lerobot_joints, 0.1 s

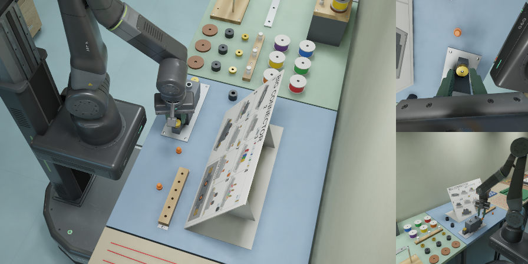R joints -19 13 124 11 42 81, 306 49 79, -3 12 -99, -94 -34 -1, 30. Torso joints 378. Base. Camera 604 -683 1188, -17 53 -83, 95 30 0
{"j1.pos": -19.5, "j2.pos": 13.1, "j3.pos": 124.4, "j4.pos": 10.6, "j5.pos": 42.5, "j6.pos": 81.4, "grip.pos": 27, "t1.pos": 377.8, "forward.pos": 0.0, "left.pos": 0.0, "turn_left.pos": 0.0}

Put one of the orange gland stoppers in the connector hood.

{"j1.pos": -6.2, "j2.pos": 16.4, "j3.pos": 117.7, "j4.pos": 19.4, "j5.pos": 53.8, "j6.pos": 55.0, "grip.pos": 27, "t1.pos": 377.7, "forward.pos": 0.0, "left.pos": 0.0, "turn_left.pos": 0.0}
